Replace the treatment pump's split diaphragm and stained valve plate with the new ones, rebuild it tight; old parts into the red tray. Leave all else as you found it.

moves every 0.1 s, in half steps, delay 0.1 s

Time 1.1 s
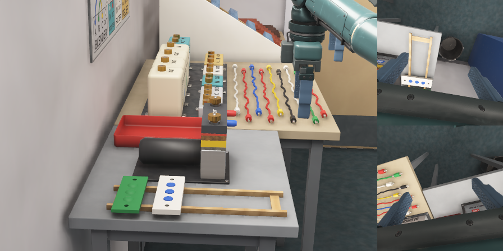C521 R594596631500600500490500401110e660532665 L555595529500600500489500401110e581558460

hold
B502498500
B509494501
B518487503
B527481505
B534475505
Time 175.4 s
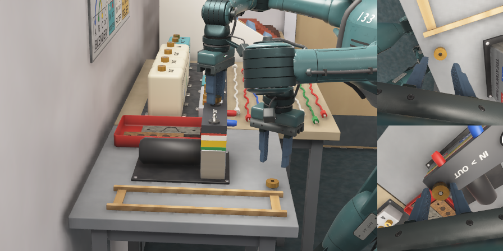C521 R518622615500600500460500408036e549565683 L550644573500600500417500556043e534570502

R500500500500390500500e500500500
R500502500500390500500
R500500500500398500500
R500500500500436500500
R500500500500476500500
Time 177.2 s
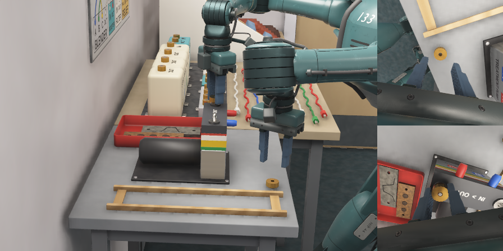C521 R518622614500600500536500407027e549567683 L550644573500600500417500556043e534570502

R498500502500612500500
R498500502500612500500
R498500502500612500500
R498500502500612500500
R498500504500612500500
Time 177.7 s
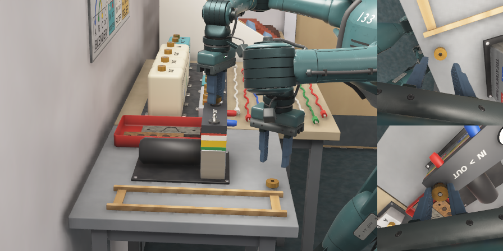C521 R518622614500600500438500421027e549565683 L550644573500600500417500556043e534570502

R498500504500612500500e502490502
R498500504500614500500
R498500504500614500500
R498500504500612500500
R498500504500612500500e502492502
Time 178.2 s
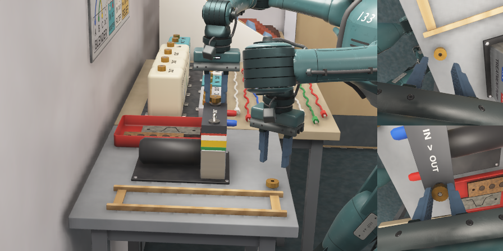C521 R518622614500600500401500514027e549564683 L550644573500600500417500556043e534570502

R498500504500614498500
R500500504500614498500
R500500504500612500500
R500500504500612500500e502488500
R500500504500612498500
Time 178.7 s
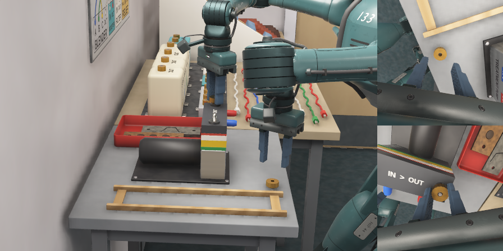C521 R518622614500600500462500592027e549563683 L550644573500600500417500556043e534570502

R500500502500612498500
R500500502500612500500
R500500502500614500500
R500500502500614500500e502488500
R500500502500612500500
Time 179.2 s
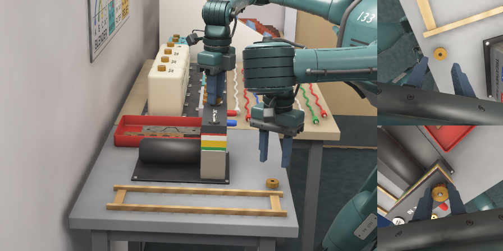C521 R518622614500600500561500579027e549561683 L550644573500600500417500556043e534570502

R500500502498612500500
R500500502498612500500
R498500502500604500500
R498500502500566500500
hold
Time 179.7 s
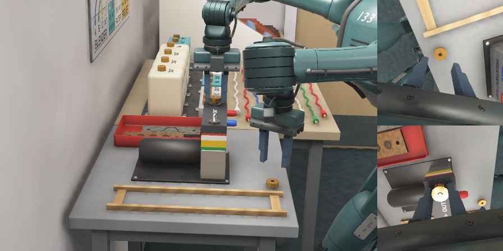C521 R518622614500600500600500494027e550559682 L550644573500600500417500556043e534570502

hold
hold
R498500502500502500510
R498500502500502500509
hold
hold
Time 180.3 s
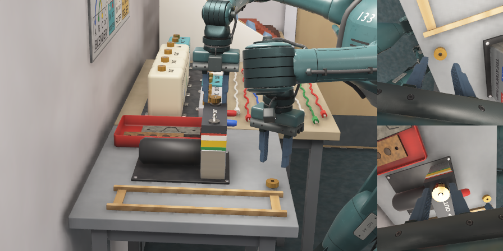C521 R518622615500600500599500489036e550558682 L550644573500600500417500556043e534570502

R502500500500474500500e502496502
R500500500500430500500
R500500498500400500500
R500500500500390500500
R500500500500390500500
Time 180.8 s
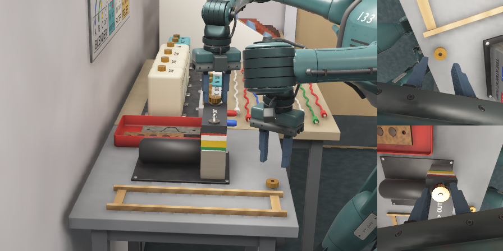C521 R518622615500600500595500533036e550559683 L550644573500600500417500556043e534570502

R500500500500390500500e500502500
R500500500500390500500
R500500500500388500500
R500500500500390500500
R500500500500390500500
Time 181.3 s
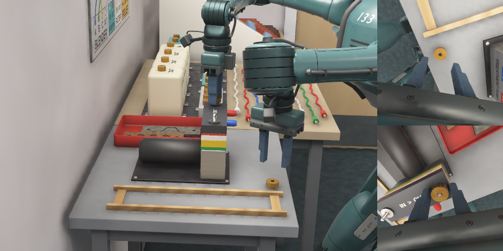C521 R518622615500600500519500598036e549561683 L550644573500600500417500556043e534570502

R500500500500390500500e500504502
R500500500500390500500
R500500500498388500500
R500500500498388500500
R500500500500390502500e500500500
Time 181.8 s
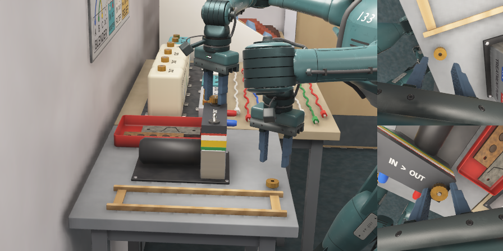C521 R518622615500600500425500566036e549563683 L550644573500600500417500556043e534570502

R500502500500390502500
R500500500500390500500
R500500500500390500500
R500500500500388500500
R500500500500388500500
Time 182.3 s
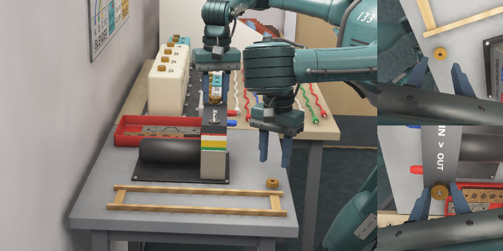C521 R518622615500600500405500469036e549565683 L550644573500600500417500556043e534570502

R500500500500390500500e500500500
R500500500500390500500
R500500500500390500500
R500500500500390500500
R500500500500390500500
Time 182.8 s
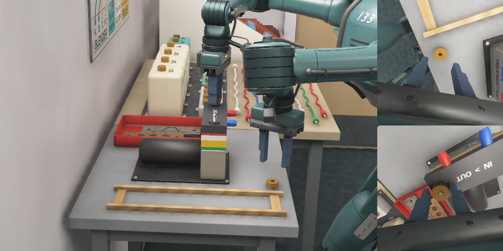C521 R518622615500600500480500402036e549566683 L550644573500600500417500556043e534570502

R500500500500390500500e500498500
R500500500500414500500
R500500500500458502500
hold
R500500500500500500500
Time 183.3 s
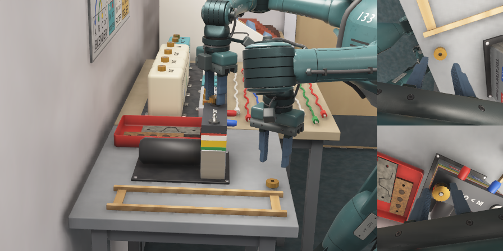C521 R518622615500600500557500418036e549566683 L550644573500600500417500556043e534570502

R500500500500500498464
hold
hold
hold
hold
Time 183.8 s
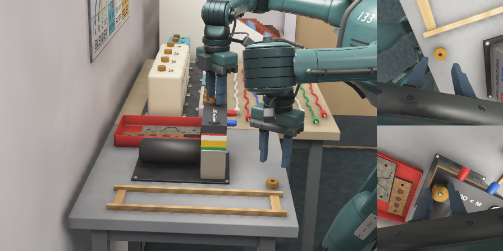C521 R518622614501600500557500418028e549566683 L550644573500600500417500556043e534570502

hold
R498500502500526502500
R498500502500570500500
R498500502500600500500
R498500502500610500500
R498500502500612500500e502490502
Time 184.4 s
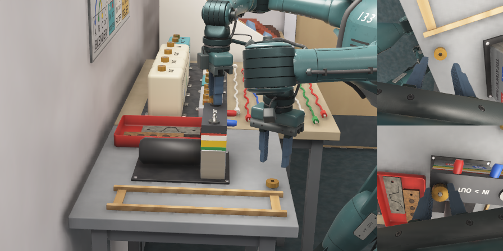C521 R518622614500600500517500401027e549566683 L550644573500600500417500556043e534570502

R498500502500614500500
R498500502500614500500
R498500504500612500500
R498500504500612498500
R498500504500614498500e502490502
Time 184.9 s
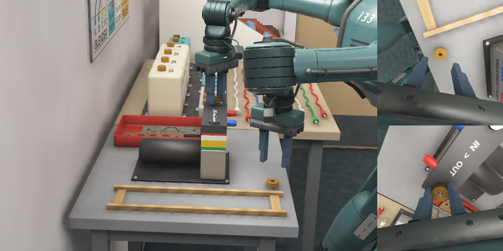C521 R518622614500600500424500436027e549565683 L550644573500600500417500556043e534570502

R498500504500614500500
R498500504502612500500
R498500504502612498500
R498500504500612498500
R500500504500614498500
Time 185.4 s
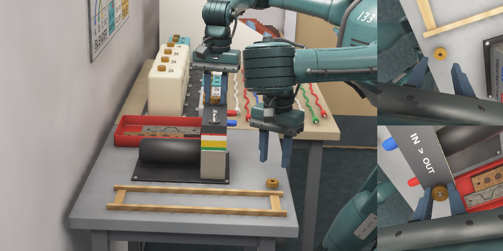C521 R518622614500600500406500534027e549564683 L550644573500600500417500556043e534570502

R500500504500614498500e502488500
R500500504500612498500
R500500504500612498500
R500500502500614498500
R500500502500614498500
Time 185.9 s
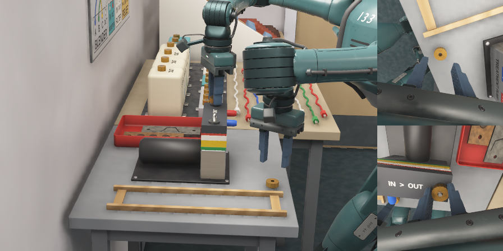C521 R518623614499600500482500598027e549562683 L550644573500600500417500556043e534570502

R500500502500612498500
R500500502498612498500e502488500
R500500502498612498500
R500500502500612498500
R498500502500612498500
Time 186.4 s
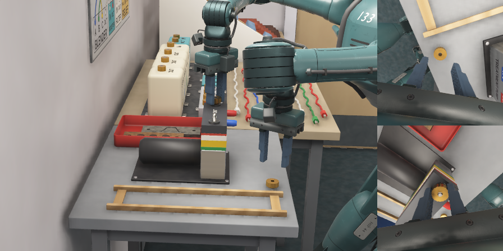C521 R518623614500600500576500565027e550560683 L550644573500600500417500556043e534570502

R498500502500612500500
R498500502500588500500
R498500502500544500500
hold
hold
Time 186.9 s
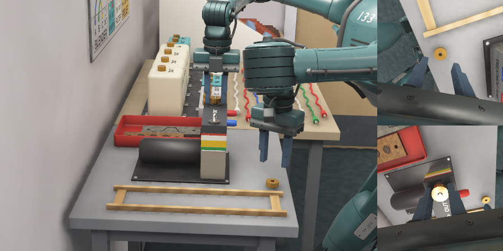C521 R518623614500600500599500490027e550559682 L550644573500600500417500556043e534570502

R498500502500500500510 L500518500
R498500502500500500509 L498536500e496518506
Re500502500 L498552498e498524508
R500500500500492500500 L500558498
R500500500500454500500e500496498 L502548500
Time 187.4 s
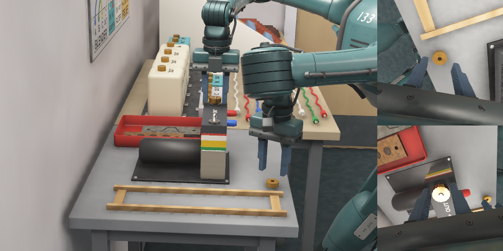C521 R518623615500600500599500489036e550559683 L550651573500600500417500556043e534573503

R500500500500412500500 L500532500500500500460
R502500500500394500500 L500516500500500500460
R502500500500390500500 L500504500500500500460
R500500500500390500500
R498500500500390500500
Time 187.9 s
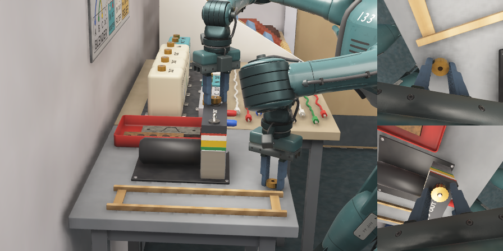C521 R518623615500600500580500560036e550560683 L550659573500600500417500556027e534578504

R500500500500390500500e500502500
R500500500500388500500
R500500500500388500500
R500500500500390500500
R500500500498390500500
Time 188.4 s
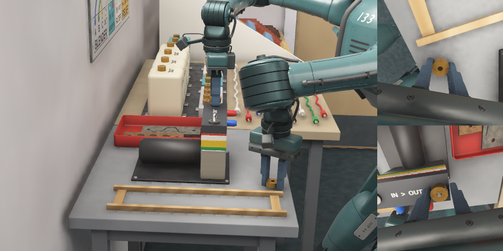C521 R518623615500600500488500599036e549562683 L550659573500600500417500556027e534578504

R500500500498390500500e500502500
R500500500500390502500
R500500500500388502500
R500500500500388500500
R500500500500390500500
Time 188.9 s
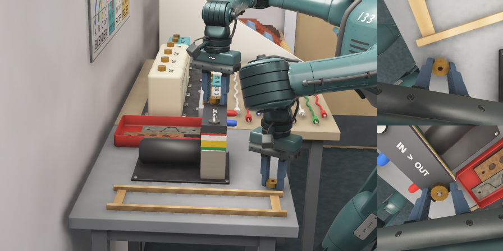C521 R518623615500600500408500539036e549564683 L550659573500600500417500556027e534578504

R500500500500390500500e500500500
R500500500500390500500
R500500500500390500500
R500502500500390500500
R500500500500390500500
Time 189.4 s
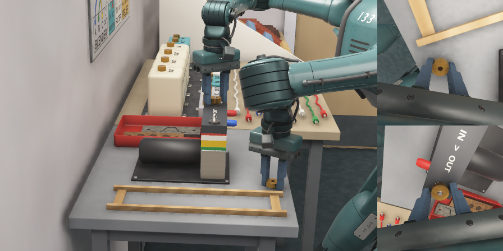C521 R518623615500600500420500441036e549565683 L550659573500600500417500556027e534578504

R500500500500388500500e500500500
R500500500500388500500
R500500500500390500500
R500500500500390500500
R500500500500398500500
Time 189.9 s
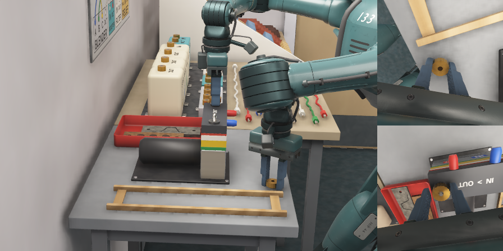C521 R518623615500600500511500401036e549566683 L550659573500600500417500556027e534578504

R500500500500436500500
hold
R500500500500496500500
R500500500500500500464
hold
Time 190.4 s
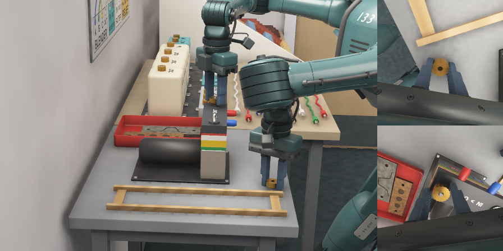C521 R518623615500600500557500418036e549567683 L550659573500600500417500556027e534578504

hold
hold
R498500502500508500500
R498500502500544500500e500492498
R498500502500584500500
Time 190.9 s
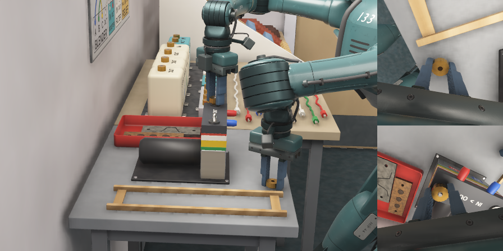C521 R518623614500600500556500417027e549567683 L550659573500600500417500556027e534578504

R498500502500604500500
R498500502500608500500
R498500502500608500500
R498500502500608500500e500488498
R498500502500608500500
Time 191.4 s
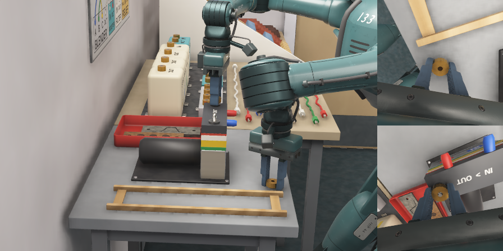C521 R518623614500600500470500405027e549566683 L550659573500600500417500556027e534578504

R498500504500608500500
R498500504500608500500
R498500504500608498500
R498500504500608498500
R498500504500608500500
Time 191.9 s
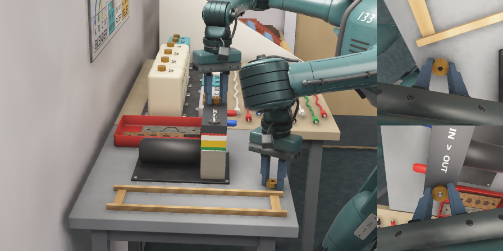C521 R518623614500600500404500474027e549565683 L550659573500600500417500556027e534578504

R498500504500608500500e502492502
R498500504500608500500
R500500504500608498500
R500500504500608498500e502488500
R500500504500608498500
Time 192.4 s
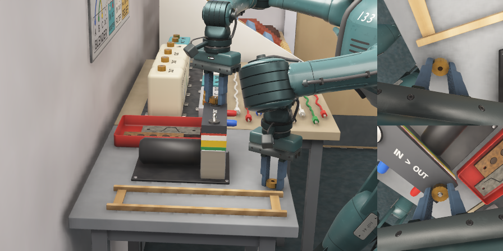C521 R518623614500600500426500567027e549564683 L550659573500600500417500556027e534578504

R500500504500602498500
R500500504500566498500
hold
R498500502500510500500
hold
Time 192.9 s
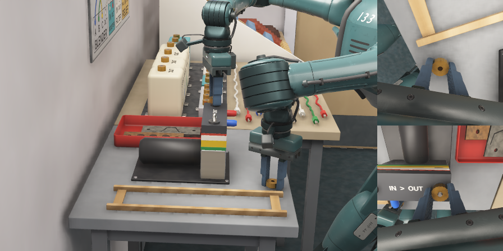C521 R518623614500600500482500598027e549562683 L550659573500600500417500556027e534578504

hold
R498500502500544500500
R498500502500576500500
R498500502500560500500
hold
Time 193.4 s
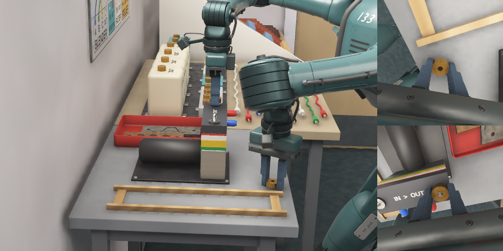C521 R518623614500600500513500599029e549562683 L550659573500600500417500556027e534578504

R500500502
hold
R500500502500504500514
hold
hold
hold
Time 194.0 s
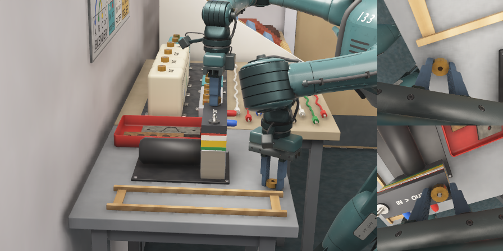C521 R518623615500600500519500598040e550562683 L550659573500600500417500556027e534578504

L500498500
L498484500
R500498500 L498462500
R500482500 L498434502500504500500
R502462502e502492500 L494414502500512500500e502442492
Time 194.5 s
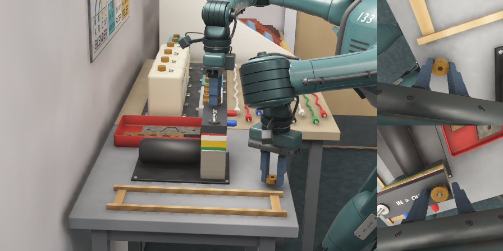C521 R518623615500600500519500598043e550562683 L550655573500600500417500556027e534576503

R513448513e512474509 L480406507500520500500
R527446529 L466406510500526500500
R547460552 L453410514500530500500
R564478571 L443416517500530500500
R570492579 L437422519500530500500
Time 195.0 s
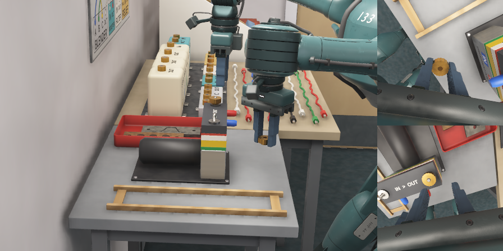C521 R524611621499600500519500598043e556556690 L543630575500600500430500571027e535561501

R570500579 L431428521500530500500
R570508577 L425438522500530502500
R566514573 L423450522500528502500
R551512558 L431474519498524502500
R536510538 L447500515498518502500
